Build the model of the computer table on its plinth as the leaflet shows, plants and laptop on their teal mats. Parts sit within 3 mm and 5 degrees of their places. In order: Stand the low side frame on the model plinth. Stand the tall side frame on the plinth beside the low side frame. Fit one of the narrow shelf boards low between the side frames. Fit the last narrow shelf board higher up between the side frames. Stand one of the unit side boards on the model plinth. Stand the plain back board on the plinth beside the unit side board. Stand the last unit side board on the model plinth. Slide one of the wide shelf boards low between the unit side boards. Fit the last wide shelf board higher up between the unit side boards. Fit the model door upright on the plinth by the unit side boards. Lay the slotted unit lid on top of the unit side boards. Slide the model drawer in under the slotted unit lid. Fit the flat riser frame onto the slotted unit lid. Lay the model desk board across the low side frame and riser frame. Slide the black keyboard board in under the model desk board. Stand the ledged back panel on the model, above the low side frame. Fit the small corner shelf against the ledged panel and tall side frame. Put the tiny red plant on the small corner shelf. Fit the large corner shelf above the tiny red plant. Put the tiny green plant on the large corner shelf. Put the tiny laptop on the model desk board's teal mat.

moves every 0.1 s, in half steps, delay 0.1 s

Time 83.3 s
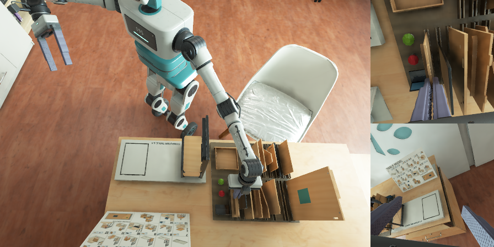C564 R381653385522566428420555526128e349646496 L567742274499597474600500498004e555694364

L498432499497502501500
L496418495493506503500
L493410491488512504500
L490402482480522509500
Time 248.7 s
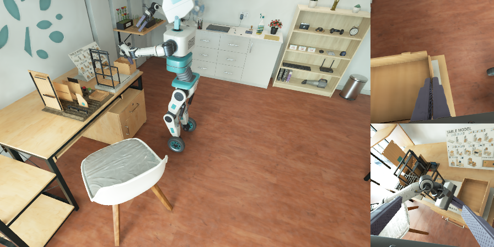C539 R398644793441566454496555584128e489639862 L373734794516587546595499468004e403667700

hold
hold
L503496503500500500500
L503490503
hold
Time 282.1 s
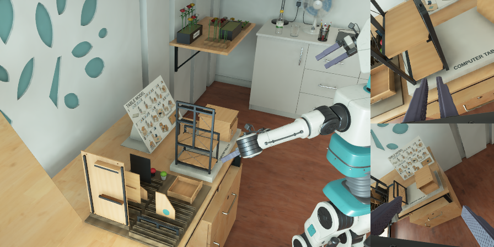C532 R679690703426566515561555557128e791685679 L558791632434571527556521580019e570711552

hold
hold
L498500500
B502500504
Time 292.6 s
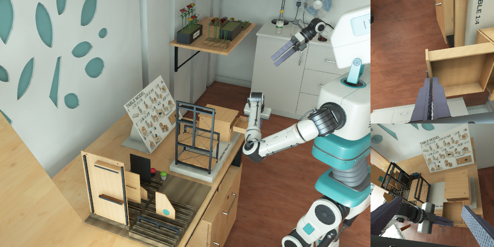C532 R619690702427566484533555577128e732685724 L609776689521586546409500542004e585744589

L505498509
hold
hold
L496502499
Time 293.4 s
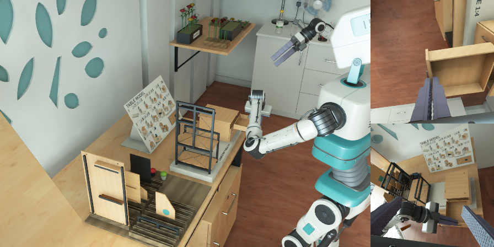C532 R619690702427566484533555577128e732685724 L610776694520586546408500540004e586743593

L481500507500502500500
L478500509
L474500512
L467500515
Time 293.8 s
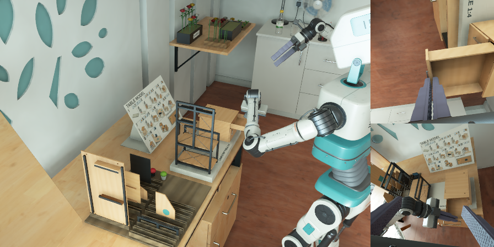C532 R619690702427566484533555577128e732685724 L605776696521586546409501541004e585742594

L461500516
L455500519
L452500521
L454500521
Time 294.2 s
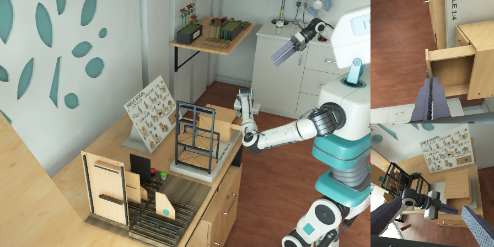C532 R619690702427566484533555577128e732685724 L595776700521586546409501541004e584739597

L459500518
L466500513
L474502510
L485502508
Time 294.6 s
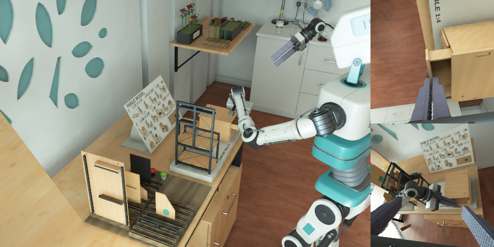C532 R619690702427566484533555577128e732685724 L587776704521586546409501541004e584735600

L493502505
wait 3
L500502500500500500510
hold
hold
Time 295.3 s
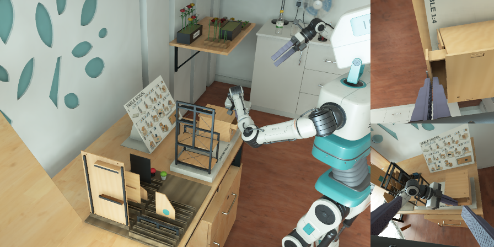C532 R619690702427566484533555577128e732685724 L586776705520586546409500540004e584734601

hold
hold
hold
L498494498
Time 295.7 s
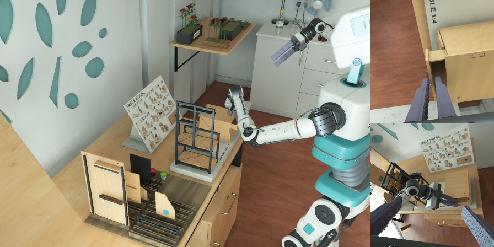C532 R619690702427566484533555577128e732685724 L586777705520586546409500540014e584735601

L497486493
L498478488
L501472482
L509476479
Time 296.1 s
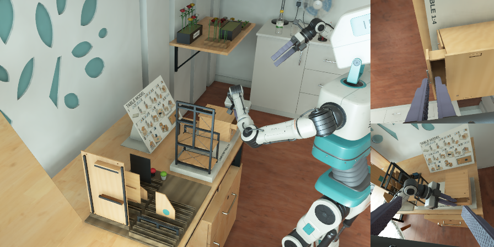C532 R619690702427566484533555577128e732685724 L585774703520586546409500540014e583734600

L521484481
L528498486
L529512494
L522522503
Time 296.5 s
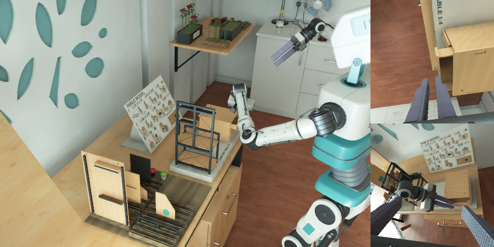C532 R619690702427566484533555577128e732685724 L588770700520586546408500540014e582735597

L510526512
L498524516
L487516516
L478508515
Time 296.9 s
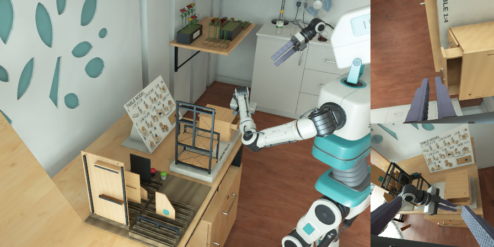C532 R619690702427566484533555577128e732685724 L592776701521586546409500540014e584737598

L472502514
L470498514
L474498512
L480500509
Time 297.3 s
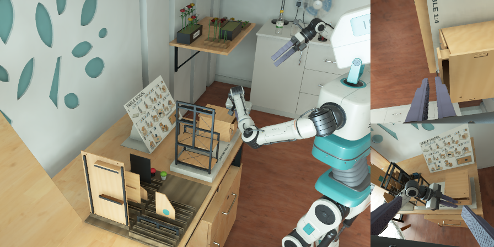C532 R619690702427566484533555577128e732685724 L587777704521586546409500541014e584735601

L487500506
L493500503
hold
hold
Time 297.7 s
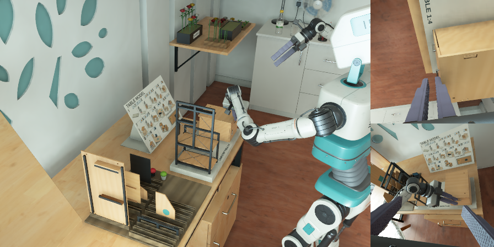C532 R619690702427566484533555577128e732685724 L583777706521586546409500541014e584733603

L509500495
L520500489500500500512
L526504474500502502500
L523506457499506506500
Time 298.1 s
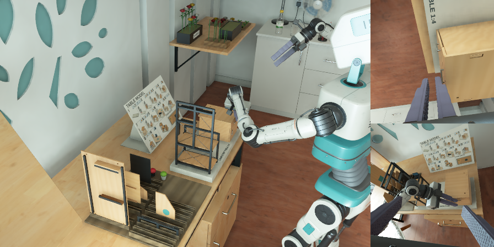C532 R619690702427566484533555577128e732685724 L585777705521586546409500540014e584735601

L506510434500510512500
L487512415501516518500
L471514400503520523500
L462516393502522527500
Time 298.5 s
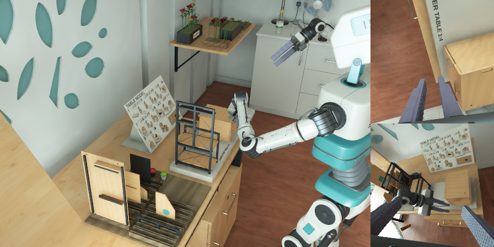C532 R619690702427566484533555577128e732685724 L586779688514588545413489549026e581739588

L458518388502522527500
L456518390502524527500
L455518396501524531500
L452518402503526535500
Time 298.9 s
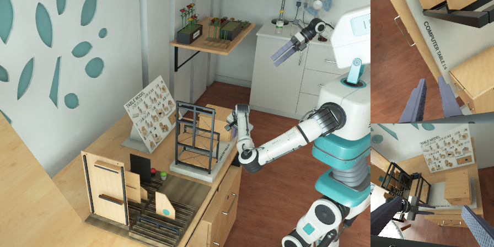C532 R619690702427566484533555577128e732685724 L576783663503589546428470562026e576738562

L447518409504528541500
L446518417503530545500
L447518423505530547500
L452516432505528545500
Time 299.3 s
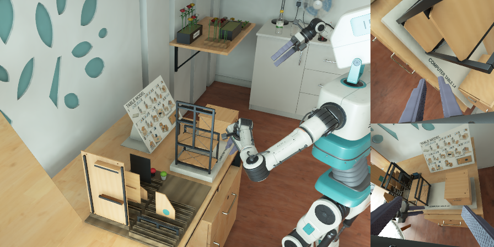C532 R619690702427566484533555577128e732685724 L565787644484585550456449574026e576728537

L465510450503522533500
L477506468503514521500
L486504484502506512500
hold
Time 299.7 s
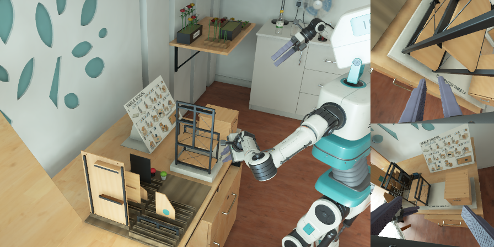C532 R619690702427566484533555577128e732685724 L558789634474579555480439577026e579716524

hold
hold
hold
B500500501
B500500511
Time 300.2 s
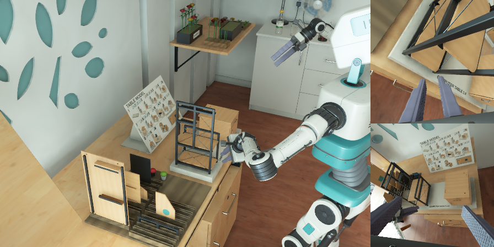C532 R619690702427566484533555577128e732685724 L557789633472578556481439577026e579715524

B500500528
R498500498 B500500544
R496500497 L499502496 B500500553
B500500553
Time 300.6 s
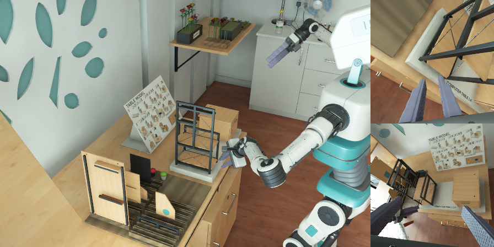C532 R611690696428566478526555579128e722685727 L555789623468578553475439575026e585716515

R500500500 B500500544
B500500528
R502500502
R504500503 L501498504
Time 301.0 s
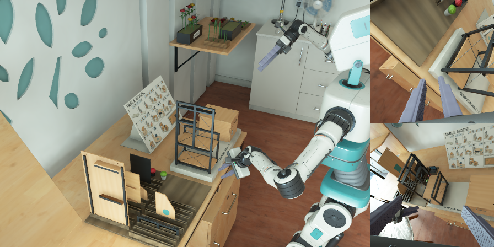C532 R598690684432566469516555582128e704685729 L553789603461578549465439571026e597715501

hold
R500500500 L500500502
hold
hold
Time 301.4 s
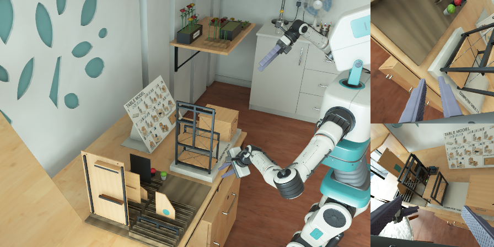C532 R599690684432566469516555582128e704685730 L553789604461578549465439571026e597716501

hold
L489500482497502506500
L474502462492506515500
L455504436484510524500
L440506414481512531500
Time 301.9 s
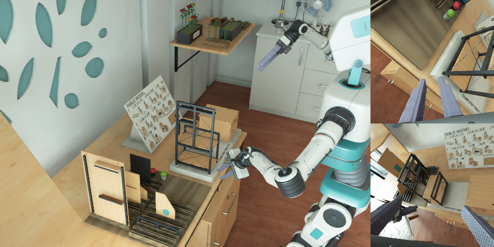C532 R599690685432566469516555582128e704685730 L551789601459578548469439573026e597713500

L430506400478514537500
L427506394476516539500
L425504393476516539500
L425502393476516539500
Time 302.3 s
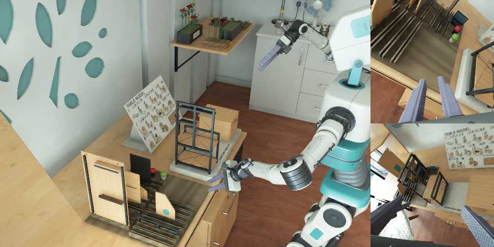C532 R599690684432566469516555582128e704685730 L535790579442571540495448585026e600700495

L425502393474516538500
L425502393474518537500
L425498395473518532500
L427496396473518530500
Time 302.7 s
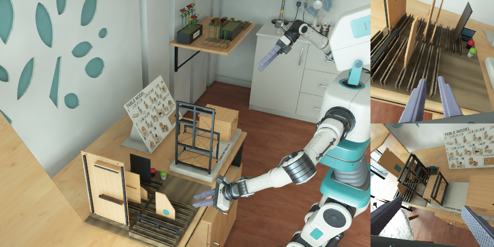C532 R599690684432566469516555582128e704685730 L519791555429560536519467593026e600694494

L432498401474518526500
L439500410476516523500
L452498432481512517500
L468500455486508512500
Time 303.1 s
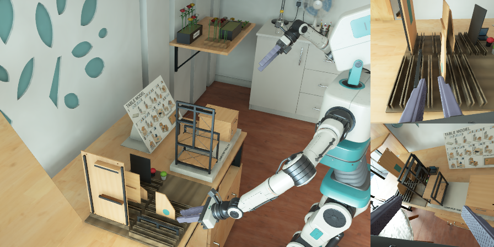C532 R599690684432566469516555582128e704685730 L503791532422552535536491593026e601697494

L483498477493504507500
L495500493
hold
hold
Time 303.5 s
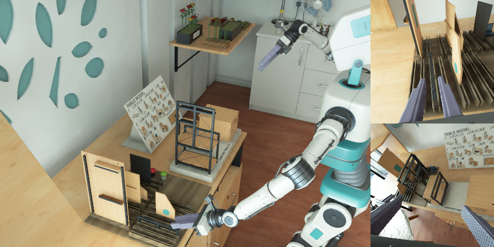C532 R599690684432566469516555582128e704685730 L499791526421550535540499592026e600699494

hold
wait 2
L500498502
hold
hold
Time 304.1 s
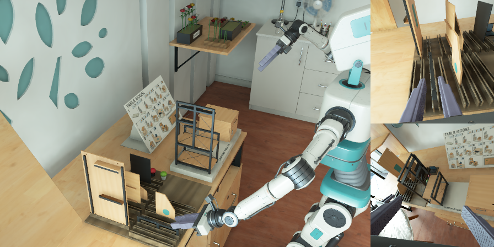C532 R599690684432566469516555582128e704685730 L499791526421550535540499592026e600699494

hold
L489508504
L476516509
L465524515
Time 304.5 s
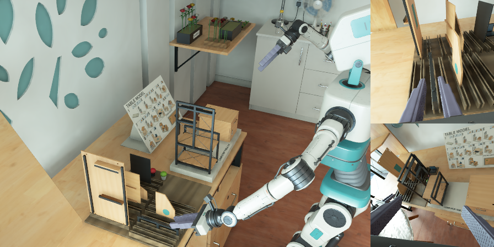C532 R599690684432566469516555582128e704685730 L498792527421550535540499592026e600701495

L459528518
L457528518500500498500
L457526518
L463522517
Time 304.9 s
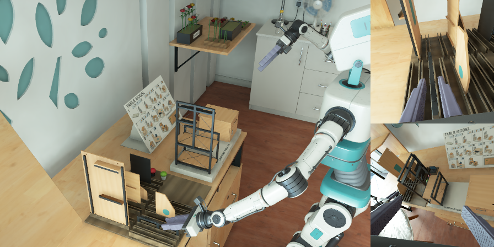C532 R599690684432566469516555582128e704685730 L489797531421550535540499592026e598712499

L472518512
L481512507
L489506504
hold
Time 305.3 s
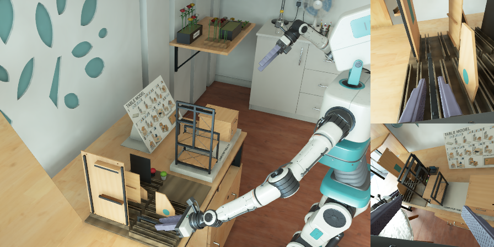C532 R599690684432566469516555582128e704685730 L483801533421550535540499592026e594719505

hold
L500500500498500500474
hold
L500500500
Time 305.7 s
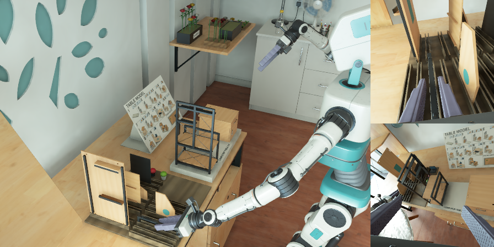C532 R599690684432566469516555582128e704685730 L483801534421551535540499592026e594719506

hold
hold
hold
hold
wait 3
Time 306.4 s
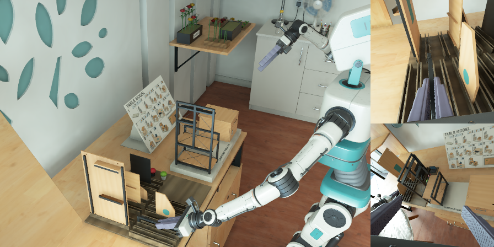C532 R599690684432566469516555582128e704685730 L483801534421551535540499592009e594719506

L500502498
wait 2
L500488498
L500470498
L500442500502500502500
L501424504
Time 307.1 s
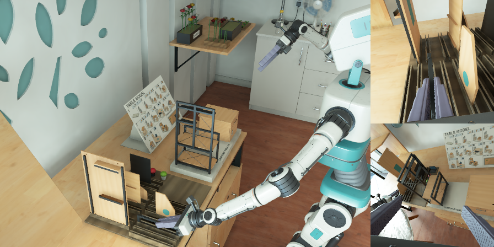C532 R599690684432566469516555582128e704685730 L483798534421551535540499592009e594717504

L505414521503502505500
L508406538509506509500
L512404552512508512500
L514402565514508516500
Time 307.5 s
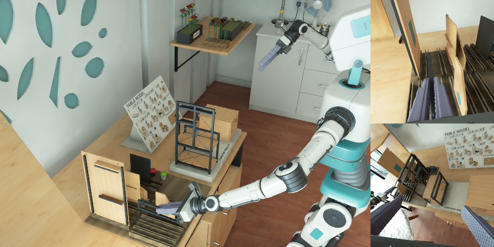C532 R599690684432566469516555582128e704685730 L483782536420548536541499591009e598705498

L517400573513508518500
L518396578515510519500
L520392580515510521500
L520392580517510521500
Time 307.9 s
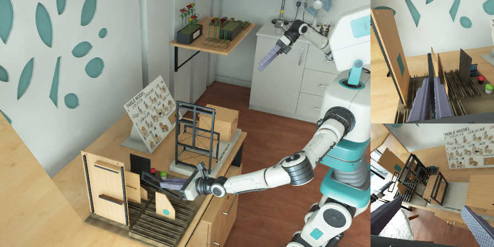C532 R599690684432566469516555582128e704685730 L487757553417532547548494588009e600695495

L518394578517510519500
L520394580515510519500
L520392580515510521500
L520392578517510521500
